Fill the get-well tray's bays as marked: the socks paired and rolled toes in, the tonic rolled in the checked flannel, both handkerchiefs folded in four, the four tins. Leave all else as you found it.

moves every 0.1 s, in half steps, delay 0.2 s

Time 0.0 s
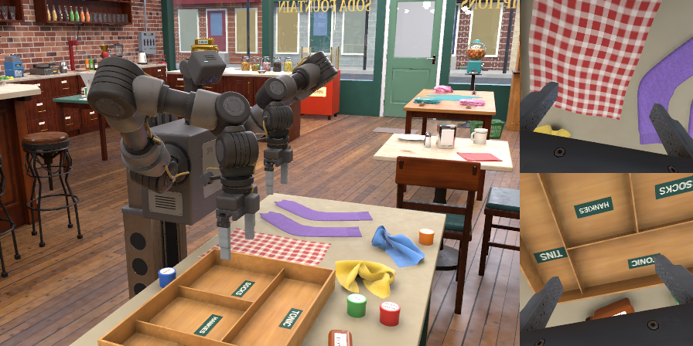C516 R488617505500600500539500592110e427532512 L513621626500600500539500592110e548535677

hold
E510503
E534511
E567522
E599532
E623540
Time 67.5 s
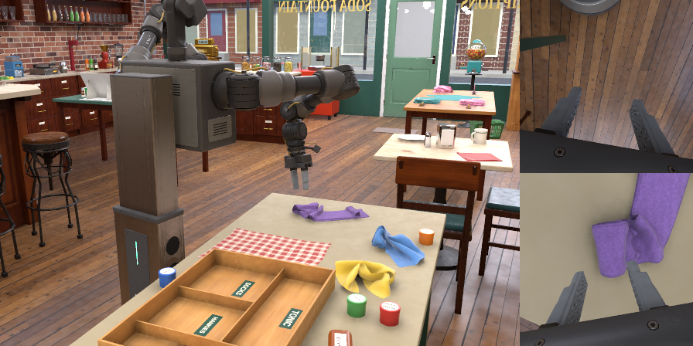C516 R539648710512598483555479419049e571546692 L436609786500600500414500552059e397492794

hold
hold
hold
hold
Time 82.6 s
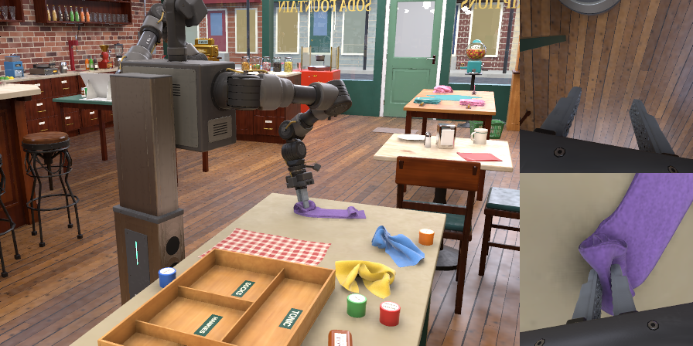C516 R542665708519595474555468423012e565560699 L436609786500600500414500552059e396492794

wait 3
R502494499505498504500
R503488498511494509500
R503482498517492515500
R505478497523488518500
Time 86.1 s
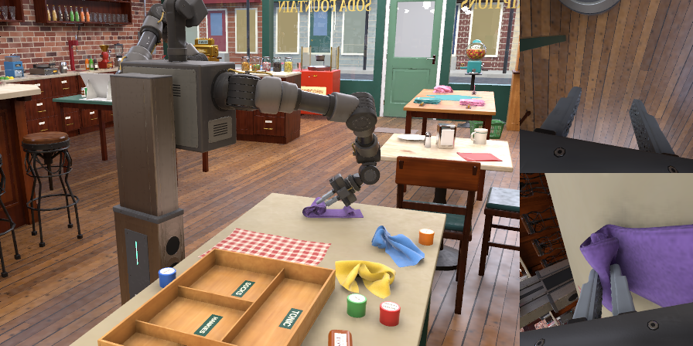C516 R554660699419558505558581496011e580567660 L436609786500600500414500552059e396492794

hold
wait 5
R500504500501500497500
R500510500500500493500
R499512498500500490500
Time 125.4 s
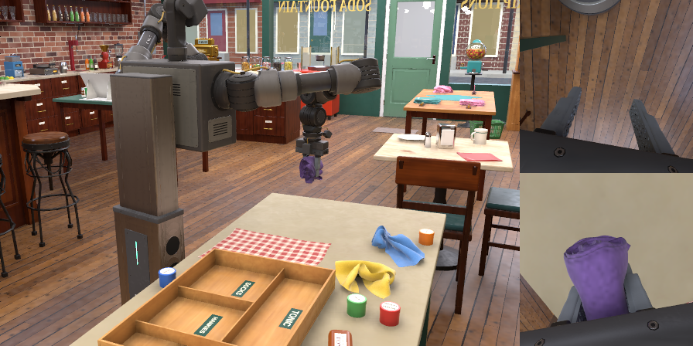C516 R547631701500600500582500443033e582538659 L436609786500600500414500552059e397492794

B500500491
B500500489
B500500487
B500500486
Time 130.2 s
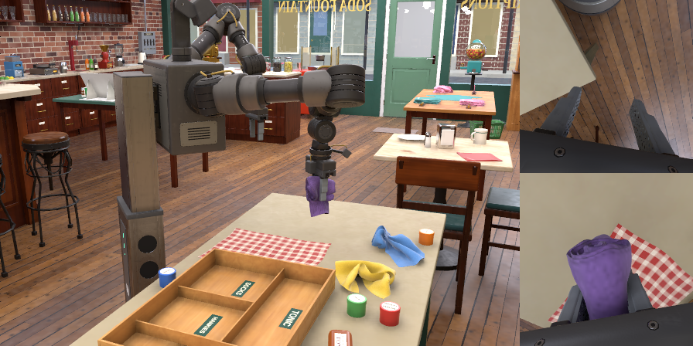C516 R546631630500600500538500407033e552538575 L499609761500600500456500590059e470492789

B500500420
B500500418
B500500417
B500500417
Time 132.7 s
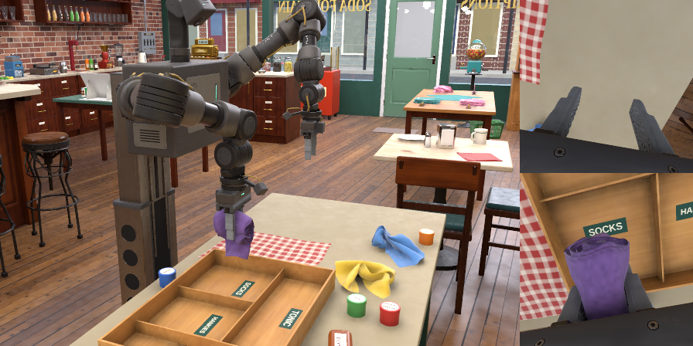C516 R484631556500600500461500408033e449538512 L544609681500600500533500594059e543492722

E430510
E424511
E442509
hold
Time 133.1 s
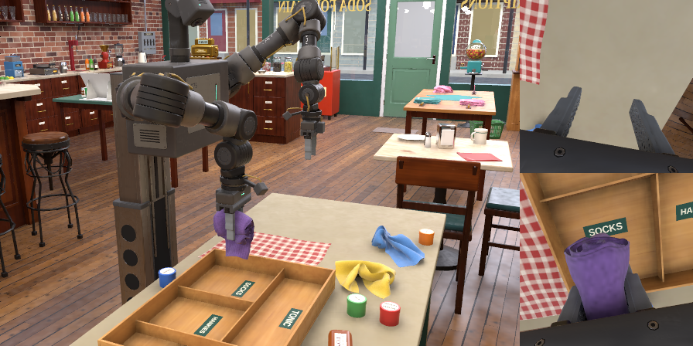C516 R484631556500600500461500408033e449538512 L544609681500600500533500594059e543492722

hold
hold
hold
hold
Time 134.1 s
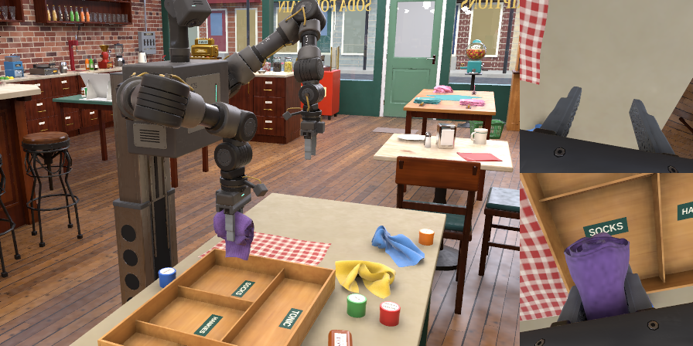C516 R483634556500600500461500408033e450540513 L544609681500600500533500594059e543492722

R494554508
R495552507
R497552506
R498552504
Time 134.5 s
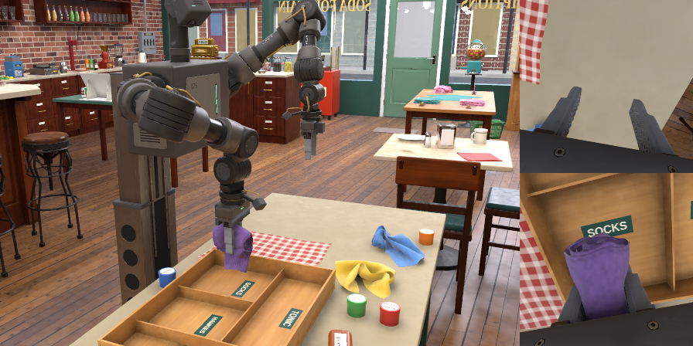C516 R482643557499600500461500408033e452545513 L544609681500600500533500594059e543492722

R499554501
R500552500e506530503
R500552500
R500552500
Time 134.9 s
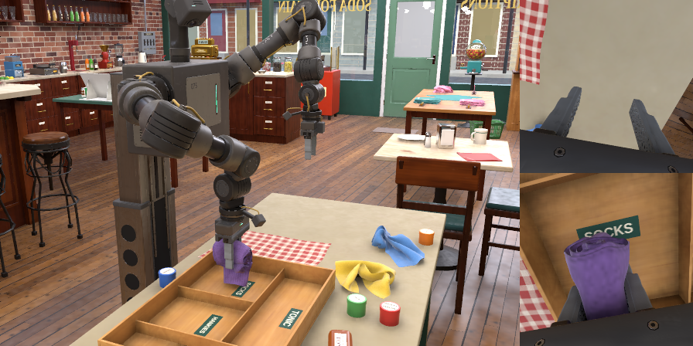C516 R482655558499600500461500408033e454555514 L544609681500600500533500594059e543492722

R499542501
R500528500
R500514500
hold
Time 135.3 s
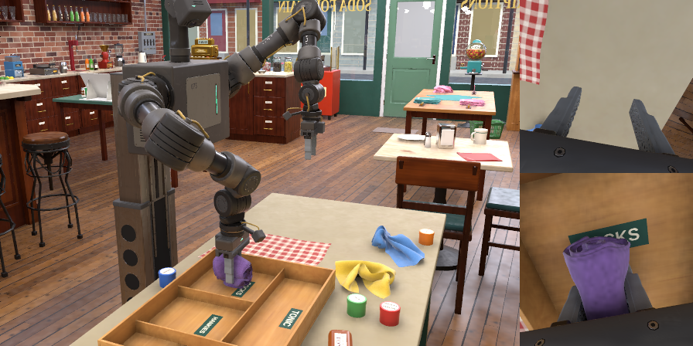C516 R482664558499600500461500408033e455560515 L544609681500600500533500594059e543492722

hold
hold
R500500500499500499513
hold
R500500500500500500500
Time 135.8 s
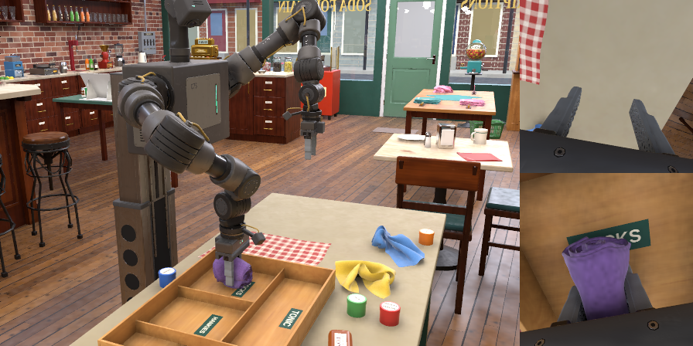C516 R482665558500600500461500408033e455562515 L544609681500600500533500594059e543492722

R500498500
hold
hold
hold
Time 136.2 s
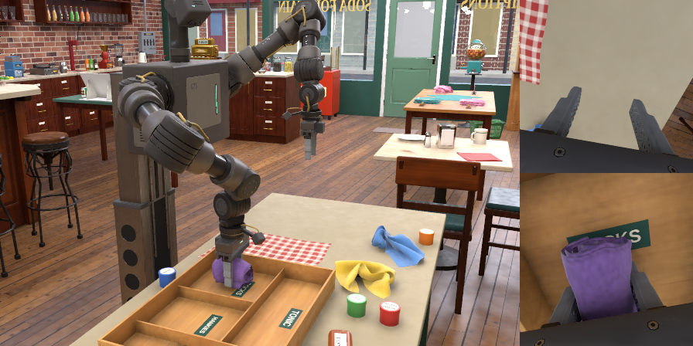C516 R482665558500600500461500408046e455561515 L544609681500600500533500594059e543492722

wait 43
R500500500500500500513
hold
hold
hold
R499500501500500500512
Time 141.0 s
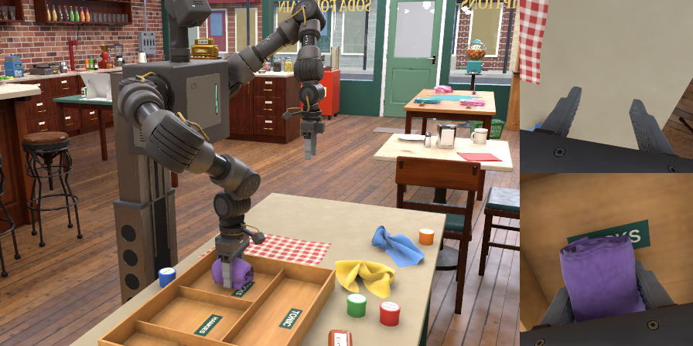C516 R482665558500600500461500408059e455562515 L544609681500600500533500594059e543492722

hold
R500498500
hold
R500498500500500500513
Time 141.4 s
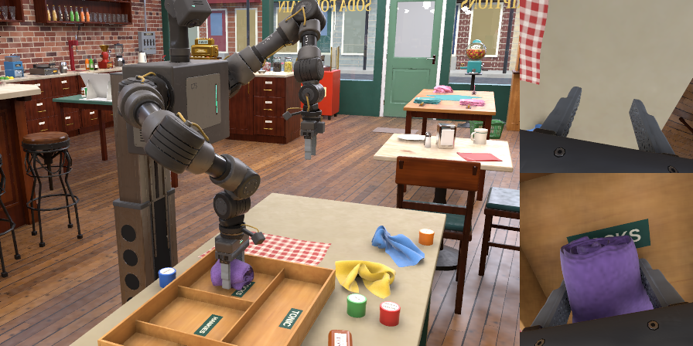C516 R482664558500600500461500408071e455562515 L544609681500600500533500594059e543492722

hold
hold
hold
R500500500500500500513
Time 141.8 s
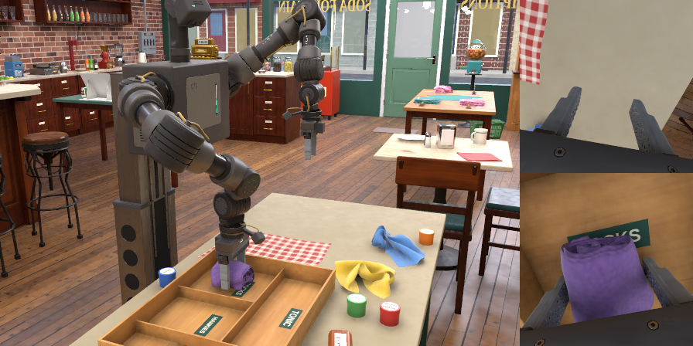C516 R482664558500600500461500408084e454561515 L544609681500600500533500594059e543492722

hold
hold
hold
R500498500500500500513
hold
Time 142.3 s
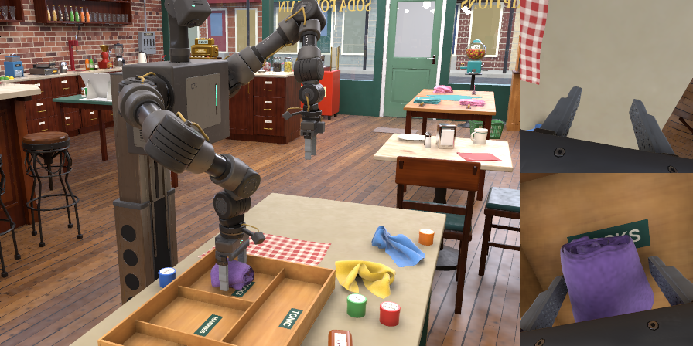C516 R482664558500600500461500408097e454561515 L544609681500600500533500594059e543492722

hold
hold
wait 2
R500484500
R500466500
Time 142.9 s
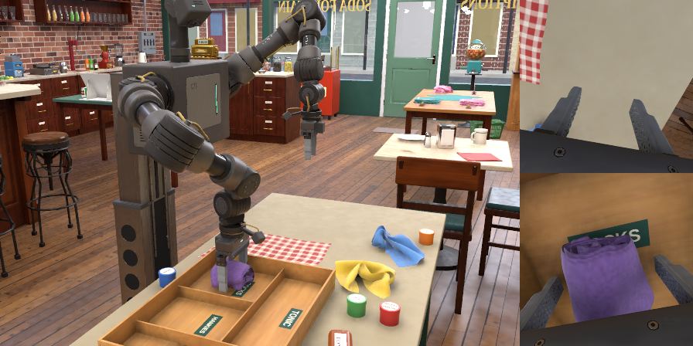C516 R482664558500600500461500408110e454561515 L544609681500600500533500594059e543492722

R500448500
R499436501
R500430500
R500430500e497446497
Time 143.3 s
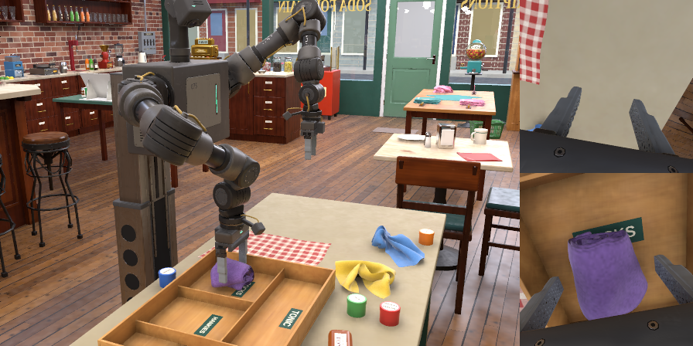C516 R482656558500600500461500408110e454557514 L544609681500600500533500594059e543492722

R500430500
R500432500
R500446500
R500462500
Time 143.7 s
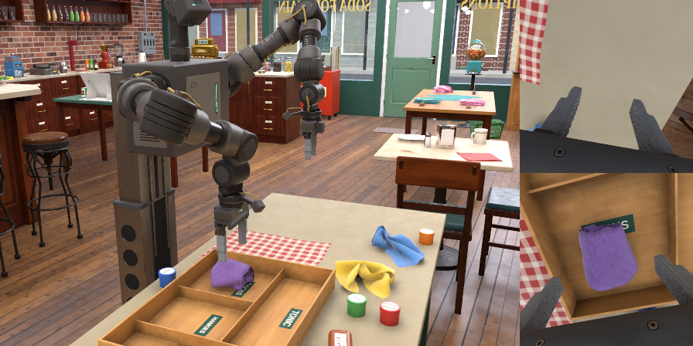C516 R482642558500600500461500408110e452547513 L544609681500600500533500594059e544492722

R500480500
R500492500
hold
hold
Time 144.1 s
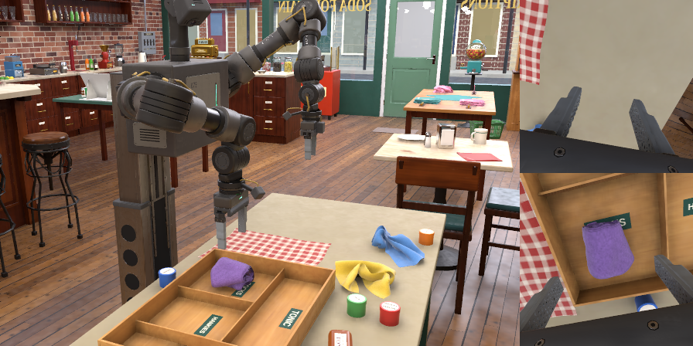C516 R482635558500600500461500408110e451541513 L544609681500600500533500594059e544492722

R508494488499508499500
R517486471497516497495
R526478454499524496500
R530474445497530494492
R536472439496534493500
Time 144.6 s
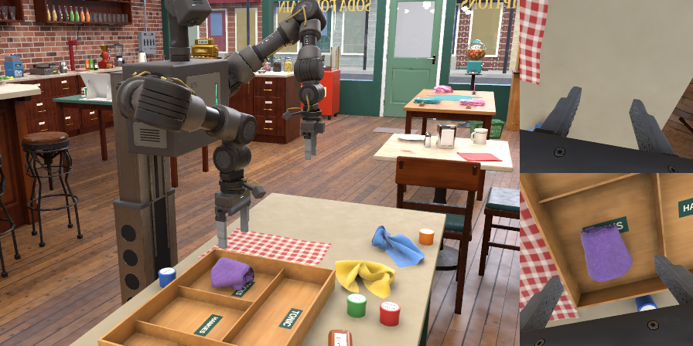C516 R484633554501600499454500411108e448539512 L544609681500600500533500594059e544492722

R538474438495534494500
R538476438495532494500e489480500
R539478436495532494494
R539480436493534495500
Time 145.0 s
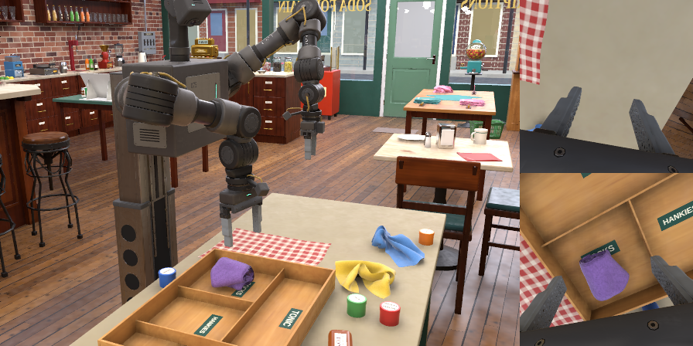C516 R491628543505600496437500422102e444537511 L544609681500600500533500594059e544492722

R541484435493534495500
R542490434492532494500
R544494432492532494495
R544496432492532494500
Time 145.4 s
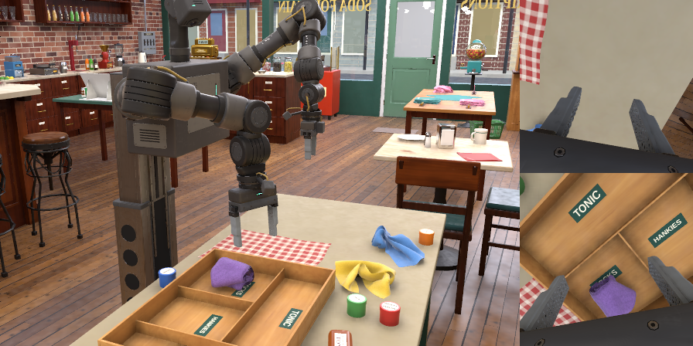C516 R499624530506599491420500440096e444535511 L544609681500600500533500594059e543492722

R544496435490532495497
R544496435489534497500
R544496432489534497500
R542498434489532497500
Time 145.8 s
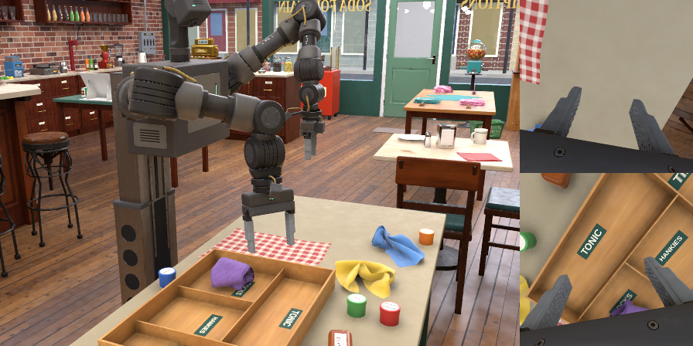C516 R508623516507598484409500460088e448535512 L544609681500600500533500594059e543492722

R542498437486532497495e549500523
R543498438485532498500e557502529
R543498438486532499500e561508534
R543498438486532499500e566512539
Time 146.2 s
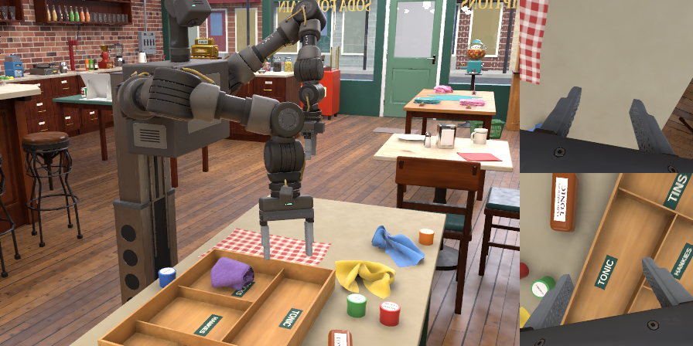C516 R516622502504597475402500483083e457535516 L544609681500600500533500594059e543492722

R543498441486530499497
R534500452489524500500
R524500467492516500500
R512500483494508500500
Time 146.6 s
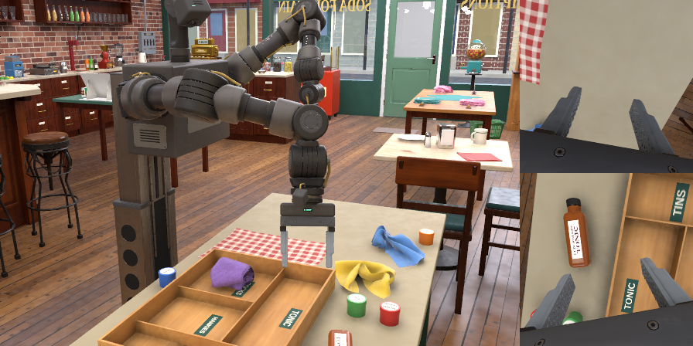C516 R526622488497594466400499508080e474539526 L544609681500600500533500594059e543492722

hold
R500498500
hold
hold
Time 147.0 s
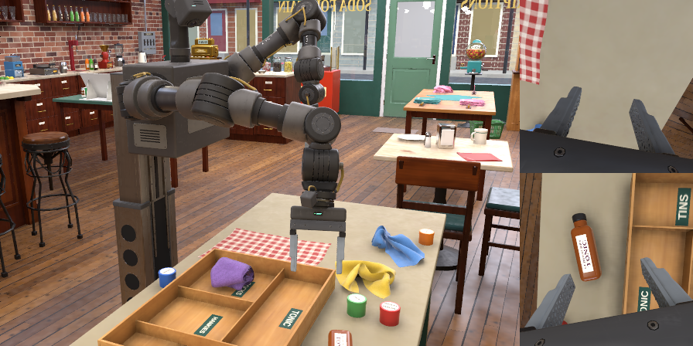C516 R528622485495593463401500513080e477540529 L544609681500600500533500594059e543492722

B504500500
B516500500
B530500499
B536500499
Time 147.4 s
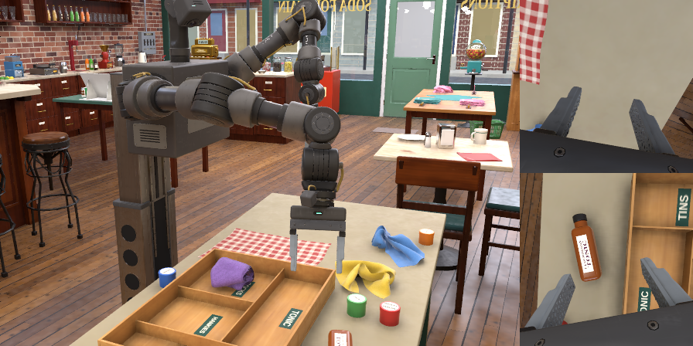C516 R529621484495593463401500513080e480540528 L544609681500600500533500594059e546492721

B531500500
B517500500
hold
hold
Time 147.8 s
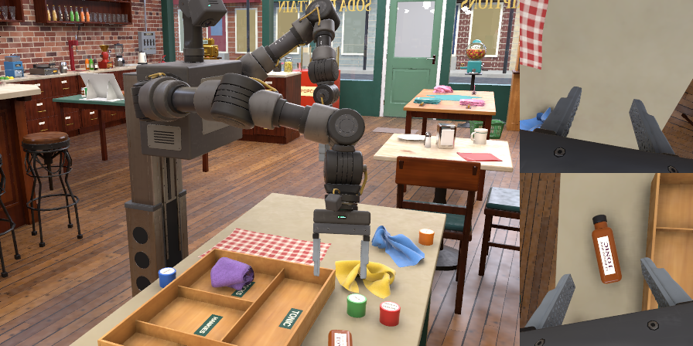C516 R543623478494593463401499513080e490540523 L559610675499600501533500594059e557492716

hold
hold
hold
hold
